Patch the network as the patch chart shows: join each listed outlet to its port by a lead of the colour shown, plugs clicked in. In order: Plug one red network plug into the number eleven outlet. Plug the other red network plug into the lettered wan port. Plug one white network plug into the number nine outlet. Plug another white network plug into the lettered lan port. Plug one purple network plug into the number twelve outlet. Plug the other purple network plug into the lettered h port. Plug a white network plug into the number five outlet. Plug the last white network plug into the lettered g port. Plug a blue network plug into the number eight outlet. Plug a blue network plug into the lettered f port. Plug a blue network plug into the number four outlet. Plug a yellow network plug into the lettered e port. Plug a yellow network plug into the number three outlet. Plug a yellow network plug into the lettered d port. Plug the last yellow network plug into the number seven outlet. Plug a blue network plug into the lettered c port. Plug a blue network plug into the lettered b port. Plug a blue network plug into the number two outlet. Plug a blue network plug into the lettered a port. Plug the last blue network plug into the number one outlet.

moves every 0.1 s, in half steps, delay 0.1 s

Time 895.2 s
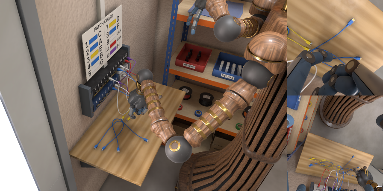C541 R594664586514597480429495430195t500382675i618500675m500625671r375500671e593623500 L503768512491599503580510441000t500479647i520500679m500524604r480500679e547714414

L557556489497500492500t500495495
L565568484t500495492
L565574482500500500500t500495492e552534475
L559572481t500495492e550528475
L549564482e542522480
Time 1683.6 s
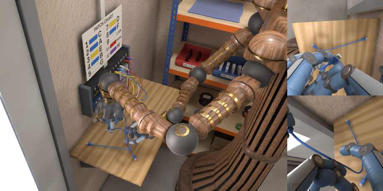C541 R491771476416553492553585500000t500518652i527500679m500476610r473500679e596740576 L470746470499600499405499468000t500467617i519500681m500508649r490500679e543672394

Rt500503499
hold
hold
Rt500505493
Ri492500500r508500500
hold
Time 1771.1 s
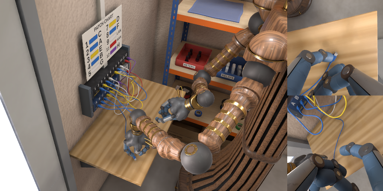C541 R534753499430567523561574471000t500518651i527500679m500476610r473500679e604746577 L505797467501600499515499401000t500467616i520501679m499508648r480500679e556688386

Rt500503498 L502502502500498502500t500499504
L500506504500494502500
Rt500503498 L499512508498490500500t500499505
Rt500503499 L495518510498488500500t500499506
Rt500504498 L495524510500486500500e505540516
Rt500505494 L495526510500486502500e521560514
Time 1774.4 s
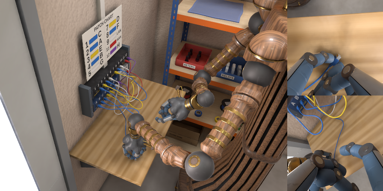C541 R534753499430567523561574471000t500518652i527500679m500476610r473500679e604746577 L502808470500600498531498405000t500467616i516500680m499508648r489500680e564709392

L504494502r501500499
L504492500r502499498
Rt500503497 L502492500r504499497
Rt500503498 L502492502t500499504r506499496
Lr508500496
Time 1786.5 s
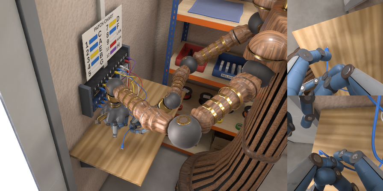C541 R498764484433575500567560543000t500512660i509500678m500475612r491500678e580725582 L476753470498600500400498491000t500467616i524500679m499508648r478500680e543660392

Li499500500
Rt500502497 Lt500499506
hold
Rt500502497 Lt500499506
hold
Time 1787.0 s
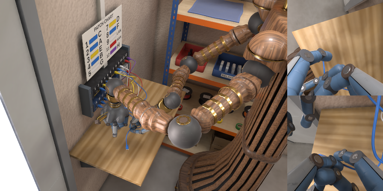C541 R498764484433575500567560543000t500511660i509500678m500475612r491500678e580725582 L476753470498600500400498491000t500467616i523500679m499508648r478500679e543660392

Lt500499503
hold
L502498500
L497498494502498498500t500499504
Rt500501500 L493496487506494497500
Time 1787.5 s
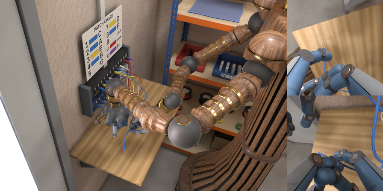C541 R498764484433575500567560543000t500511659i509500678m500475612r491500678e580725582 L476753470498600500400498491000t500467616i523500679m499508648r478500679e543660392

L486494477510490495500t500499505
Rt500500501 L479494466513488493500t500499506
Rt500500501 L479498462517484490500
L480502460519482490500
Rt500499502 L485506465519480490500t500499503
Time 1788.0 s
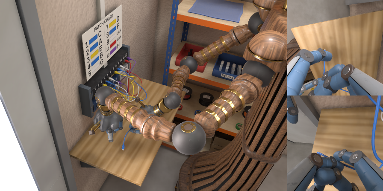C541 R498764484433575500567560543000t500511660i509500678m500475612r491500678e580725581 L470753462504599512402507479000t500467617i523500679m499508649r478500679e546664388

Rt500500501 L491512471521478488500e517548492
Rt500502498 L498518478523478488500
Rt500502497 L502522480523478488500t500499504
L504524482523478488500
L504524482523478488500t500499505
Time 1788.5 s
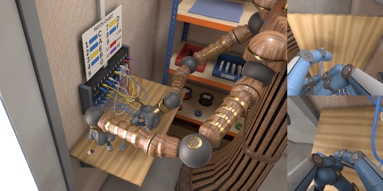C541 R498764484433575500567560543000t500511660i509500678m500475612r491500678e580725582 L468758455511593535410525463000t500467616i523500679m499508648r478500679e553675385

Rt500502498 L505524484523478488500t500499506
L505524486523476488500
Rt500501499 L507528487523476486500
L509532491523478486500t500499503
L512536495523478488500
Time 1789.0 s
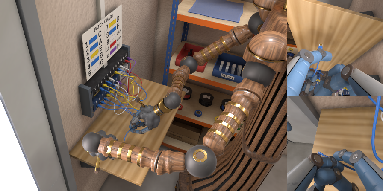C541 R498764484433575500567560543000t500512659i509500678m500475612r491500678e580725582 L469764451513582555423543453000t500467617i523500679m499508649r478500679e560688384

Rt500500501 L514538499523478488500
L514540503523478488500t500499504
L516542505521476488500
Rt500500502 L516542505521476488500t500499505
L516542505523478488500t500499506
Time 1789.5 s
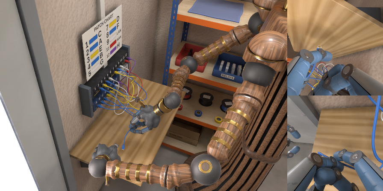C541 R498764484433575500567560543000t500512660i509500678m500475612r491500678e580725582 L472777452507565576442565450000t500467616i523500679m499508648r478500679e568703385

L514536505521480488500
Rt500501498 L512530505517484490500
Rt500502497 L508522503512488495500t500499503
L506514503508492495500
Rt500502498 L506506501
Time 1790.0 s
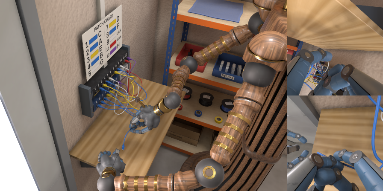C541 R498764484433575500567560543000t500511660i509500678m500475612r491500678e580725582 L474785453499551586456577454000t500467616i523500679m499508648r478500679e574715389

Lt500499504
hold
Lt500499505
Rt500501500 Lt500499506
hold
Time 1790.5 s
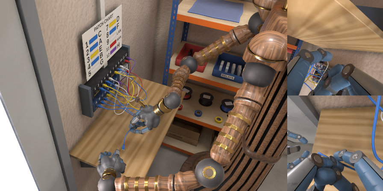C541 R498764484433575500567560543000t500512659i509500678m500475612r491500678e580725582 L475786453499550586457578454000t500467616i523500679m499508648r478500679e575716390

R502498502500502500500
R502498502498504498500t500500501 Lt500499503
R502500502494506497500
R502500502491512493500t500499502
R502498502487516489500t500499502 Lt500499504
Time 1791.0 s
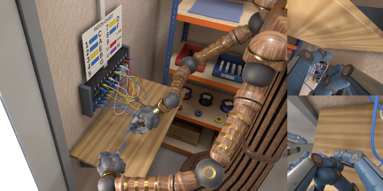C541 R498765485435576501570560538000t500512660i509499678m500475612r491500678e581726581 L475786453499550586457578454000t500467616i523500679m499508648r478500679e575716390

R500500502483520487500
R500500502481522486500t500502498 Lt500499505
R502500502480524484500t500502497 Lt500499506
R502500504482524483500
R500500504484524483500
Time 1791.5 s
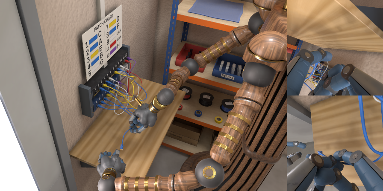C541 R498765485447585500584553513000t500511660i509499678m500475612r491500678e581726577 L475786453499551586457578454000t500467616i523500679m499508649r478500679e575716390

R500500502484526483500 Lt500499503
R500500502484526483500
R500500502487526485500
R500500502489524487500 Lt500499504
R500500502491520489500
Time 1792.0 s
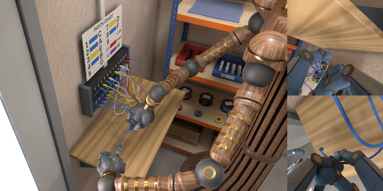C541 R497766485460592499591539484000t500512660i509499678m500475612r491500678e581725572 L475786453499550586457578454000t500467616i523500679m499508648r478500679e575716390

R502498502493514491500t500501500 Lt500499505
R502498504495508494500t500500501 Lt500499506
R502498502496504498500
Rt500500501
R504498502500500500500t500499502 Lt500499503
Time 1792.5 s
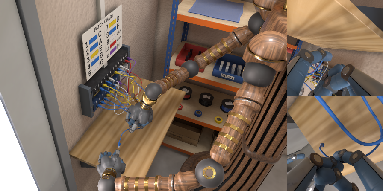C541 R497767485466594497591532473000t500512660i509499678m500475612r491500678e580725570 L475786453499550586457578454000t500467617i523500679m499508649r478500679e575716390

hold
Rt500501498
Rt500502497 Lt500499504
hold
Rt500502498 Lt500499505
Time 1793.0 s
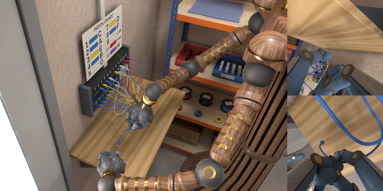C541 R497767485466594497591532474000t500511660i509499678m500475612r491500678e580725570 L475786453499550586457578454000t500467616i523500679m499508648r478500679e575716390

Lt500499506
hold
hold
Rt500501500 Lt500499503
hold
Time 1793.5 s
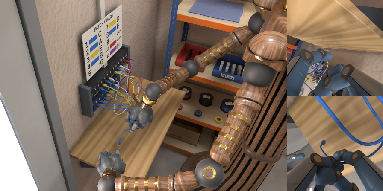C541 R497767485466594497591532474000t500512659i509499678m500475612r491500678e580725570 L475786453499550586457578454000t500467617i523500679m499508649r478500679e575716390

hold
Rt500500501 Lt500499504
hold
R502496502496504500500t500499502 Lt500499505
R500496502492510503500t500499502 Lt500499506
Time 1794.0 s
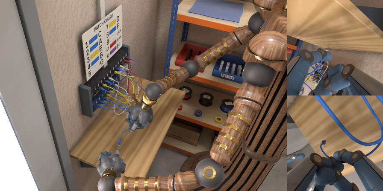C541 R497767485466594497591532473000t500512660i509499678m500475612r491500678e580725570 L475786453499550586457578454000t500467616i523500679m499508648r478500679e575716390

R498498504490516503500
R498498504486520503500t500501498
R496498504480524506500t500502497 Lt500499503
R494500505478528506500
R494498505478528504500t500502498
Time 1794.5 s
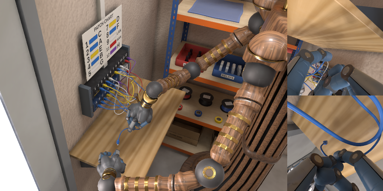C541 R496767485462592491583529452000t500511660i509499678m500475612r491500678e584729572 L475786453499550586457578454000t500467616i523500679m499508649r478500679e575716390

R496498504478528502500 Lt500499504
R494498505476528502500
R496500504476526500500 Lt500499505
R497498506478524500500t500501500 Lt500499506
R498498504480520500500
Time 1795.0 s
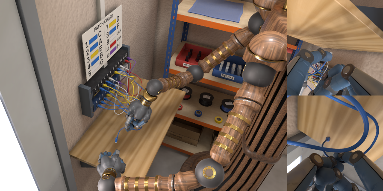C541 R493767486458589482567516427000t500512659i509499678m500475612r491501678e590735573 L475786453499550586457578454000t500467616i523500679m499508648r478500679e575716390

R498498502486516501500
R500500502490510501500t500500501 Lt500499503
hold
Rt500499502
Rt500499502 Lt500499504
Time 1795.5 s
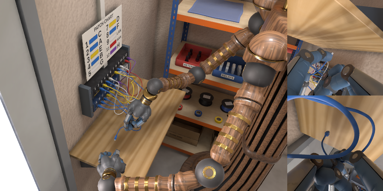C541 R493767486456587477559509419000t500512660i509499678m500475612r491500678e593738574 L475786453499550586457578454000t500467616i523500679m499508648r478500679e575716390

hold
Rt500501498 Lt500499505
Rt500502497 Lt500499506
hold
R502496502500502500500
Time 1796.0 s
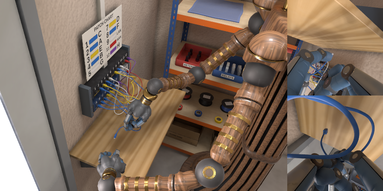C541 R493767486456587477559509420000t500511660i509499678m500475612r491500678e594738574 L475786453499550586457578454000t500467616i523500679m499508649r478500679e575716390

Lt500499503
hold
hold
Lt500499504
Rt500501500
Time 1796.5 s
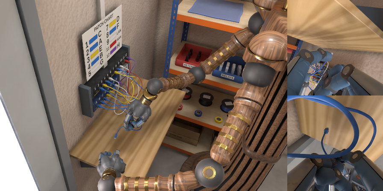C541 R492766486456587478558509419000t500512659i509499678m500475612r491501678e593738574 L475786453499550586457578454000t500467616i523500679m499508648r478500679e575716390

L502496504t500499505
Rt500500501 L501494512498498498500t500499506
Rt500500501 L500492524496498496500
Rt500499502 L500490540493498495500
Rt500499502 L497490553493496493500t500499503
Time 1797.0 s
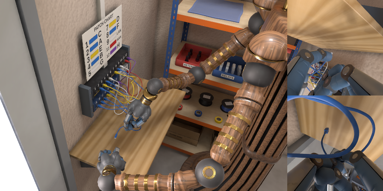C541 R492766486456587478558509419000t500512660i509499678m500475612r491500678e593738574 L474785457499552585460578452000t500467617i523500679m499508649r478500679e575716390

L495488561491496491500
Rt500501498 L498488564491496491500
Rt500502497 L499490560493496493500t500499504
L503494554495498494500
Rt500502498 L506498548t500499505e485508517
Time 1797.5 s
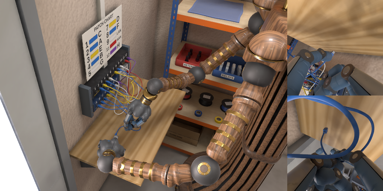C541 R492767486456587478558509419000t500511660i509499678m500475612r491500678e593738574 L473783473501558581468577445000t500467616i523500679m499508648r478500679e570713390

L508500541t500499506
L509500533
L508500525
Rt500501500 L506500520t500499503
L503500514
